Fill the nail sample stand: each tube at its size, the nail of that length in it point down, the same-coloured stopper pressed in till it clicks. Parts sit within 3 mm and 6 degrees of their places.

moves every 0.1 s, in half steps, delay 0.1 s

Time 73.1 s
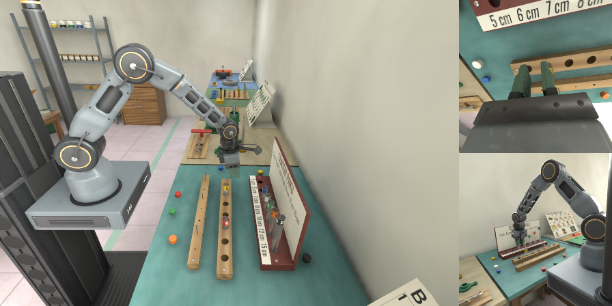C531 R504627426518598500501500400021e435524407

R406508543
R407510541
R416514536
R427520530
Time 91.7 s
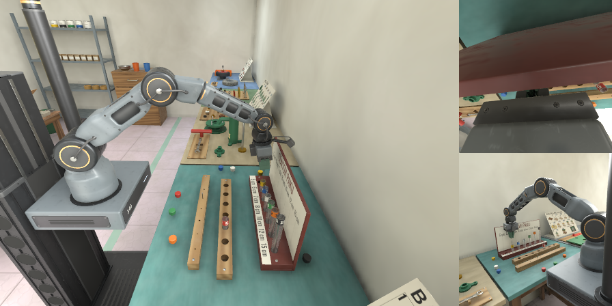C531 R535619426517599500500500400005e449540408

R501502498
R501512498
R500526500
R499544502495500502500
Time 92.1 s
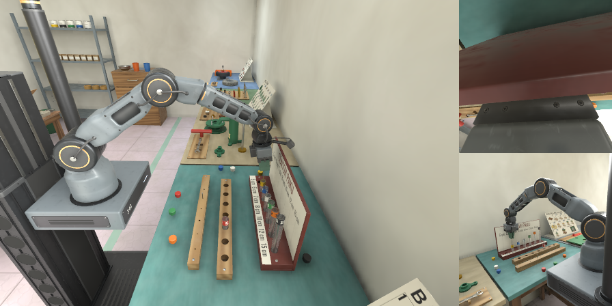C531 R535621425517599500501500400005e450540408

R501556503490500502500
R501552503490500502500
R501536503493500501500
R500518500
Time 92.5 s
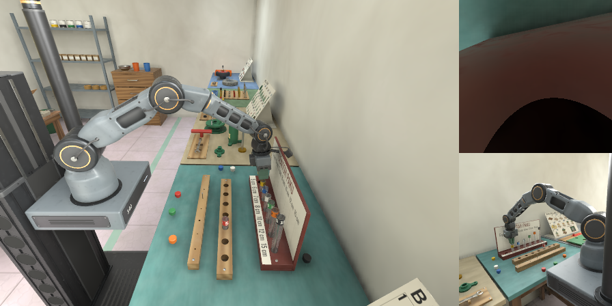C531 R535632426515599494501494400005e453546410

R500506500
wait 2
R500500500500500500510
R500500500500500500508
hold
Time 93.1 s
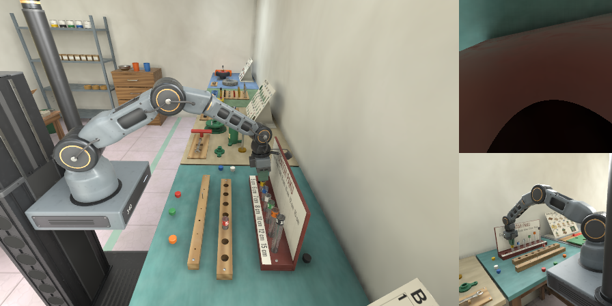C531 R535633426515599494501494400005e454548411

hold
hold
hold
R495494496500500500521
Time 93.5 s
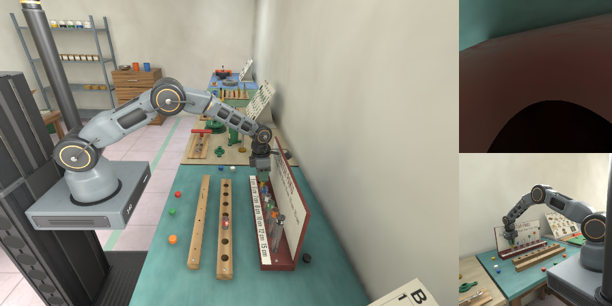C531 R535633426515599494501494400013e454548411

R488482488
R471474471
R452476448503500499500
R440482432
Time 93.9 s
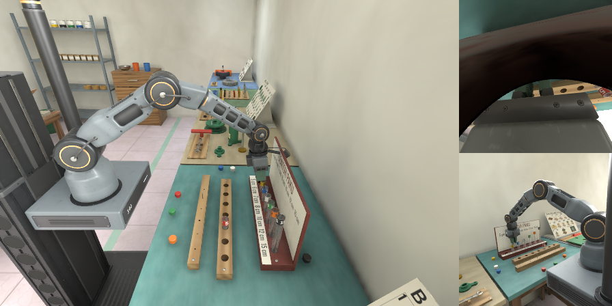C531 R531630422516599494501494400018e451543409

R434490420504500500500
R435500417
R438510414504500500500
R440512414
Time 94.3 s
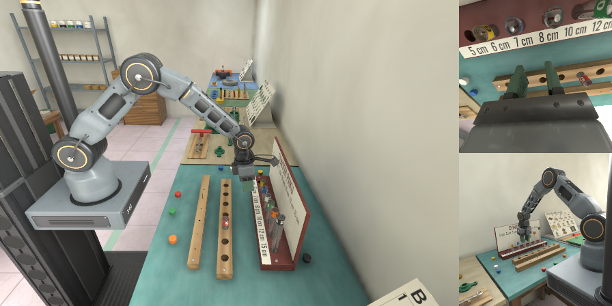C531 R517628404517599497501497400034e442530400

R443510413503500499500
R445510414503500499500
R445514414
R454520429502500501500
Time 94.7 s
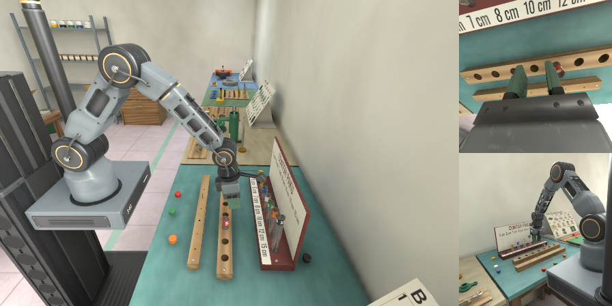C531 R504631385518598500501500400034e435524391

R468526452
R483534473
R494544489500500500500
R499538497
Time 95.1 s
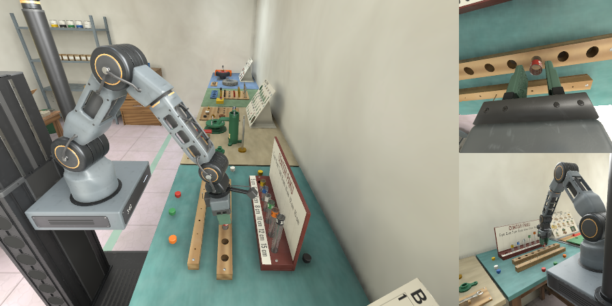C531 R498637376517598501501500400034e434524386

R502520501
R501506503
R500502500
hold
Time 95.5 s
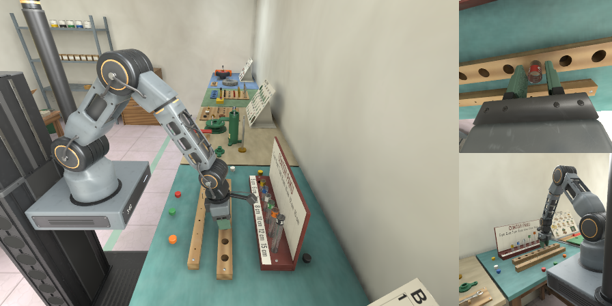C531 R498642376518598501501501400034e438526385

hold
hold
R500500500500500500483
hold
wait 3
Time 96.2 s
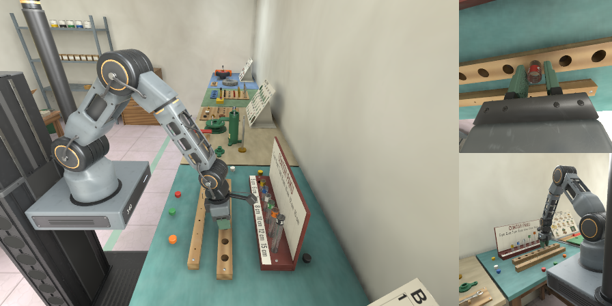C531 R498642376518598501501500400026e438526385

hold
hold
hold
R500490500
R500474500
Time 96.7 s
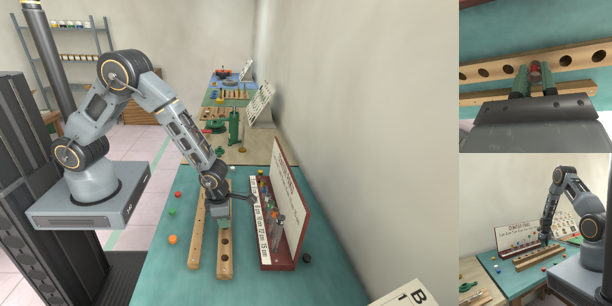C531 R498642376518598501501501400021e438527385

R501460503
R505454509
R514460528
R527472555
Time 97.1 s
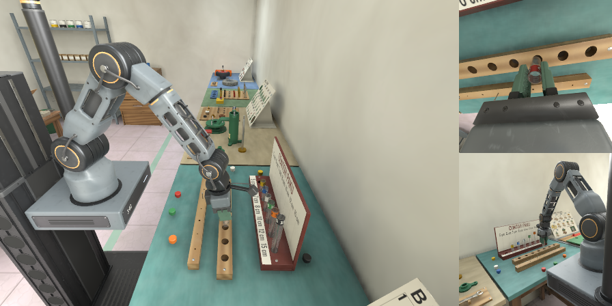C531 R499633377518598501501501400021e433523386

R539484577
R547492589
R550496594
R551500597
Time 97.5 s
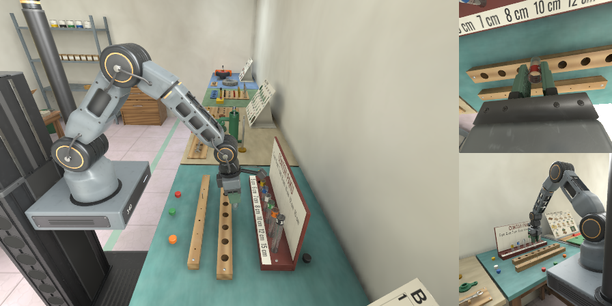C531 R508630394517598500501500400021e435524393

R551500597
R549500596
R550498594
R552498593
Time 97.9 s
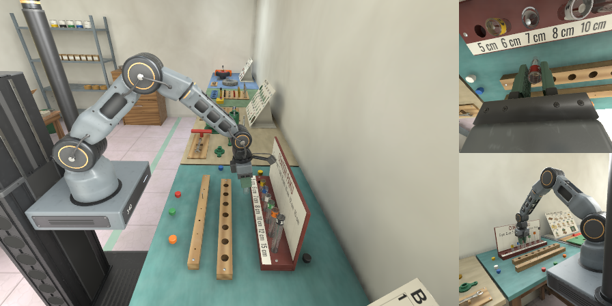C531 R517630413517599500501500400021e442530403

R556502588
R560508584
R553516570
R538526548
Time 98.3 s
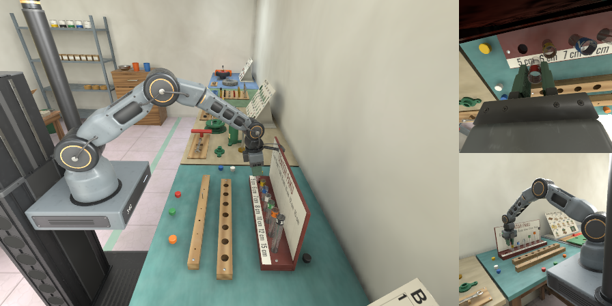C531 R531631435517599500501500400021e449541412

R522524524
R510514508
hold
hold
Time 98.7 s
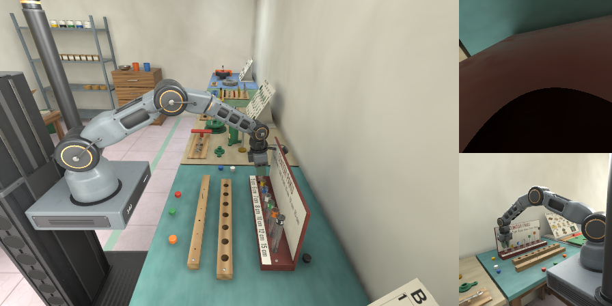C531 R535635440517598500501500400021e454550416

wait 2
R500504500
R500508500
R500510500
R500510500
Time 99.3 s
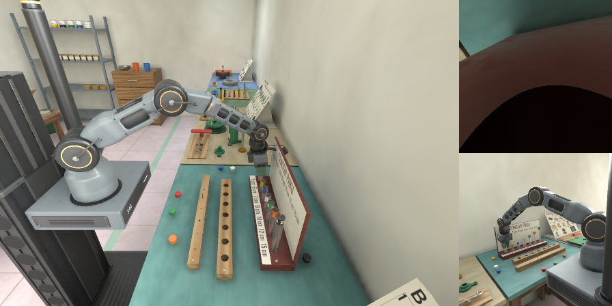C531 R535636440518598501501500400021e454550416

R500512500
R500512500
R500516500
R502494501
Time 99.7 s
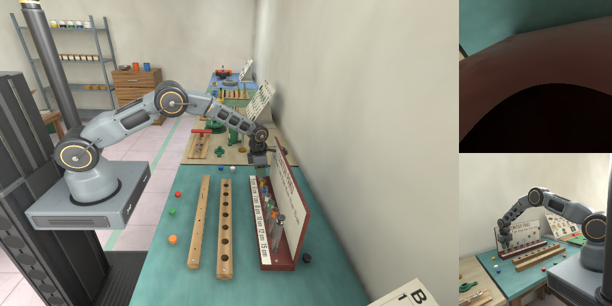C531 R535637440518598501501500400021e454551416

R500484500
hold
hold
hold
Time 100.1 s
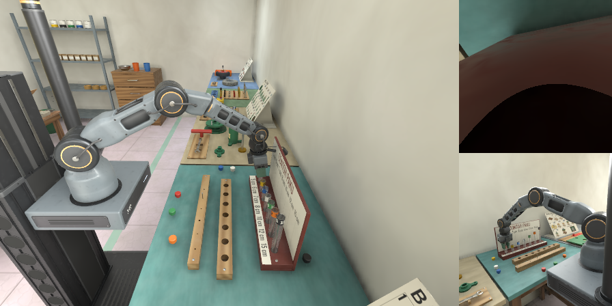C531 R535637440518598501501500400021e454551416

hold
R500502500
R500506500
R500510500
R500512500
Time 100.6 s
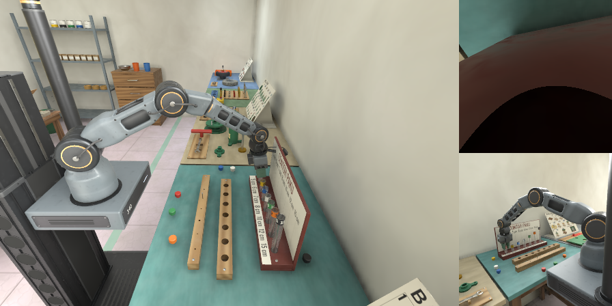C531 R535638440517598501501500400021e454551416

R500512500
R500512500
R500512500
R500510500
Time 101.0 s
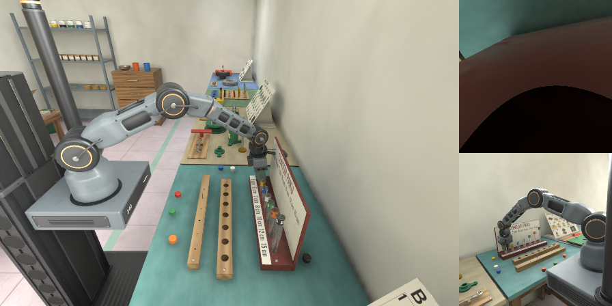C531 R535640440518598501501500400021e455552416

R500506500
hold
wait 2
R500498500500500500510
hold
